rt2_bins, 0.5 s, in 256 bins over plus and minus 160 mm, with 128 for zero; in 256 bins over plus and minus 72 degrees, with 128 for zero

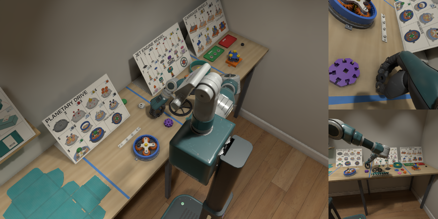R 444 -286 14, 0 0 -100, 49 87 0, 18, tips 16 31 123, 24 64 124, 6 63 124, -10 40 62, -21 39 56. Base. Camera -150 525 1351, 34 -51 -79, -83 -56 0

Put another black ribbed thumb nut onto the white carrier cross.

0 128 128 134 128 128 128 248 128 128 128 128 127 128 128 128 128 128 128 126 128 129 125 128 128 128
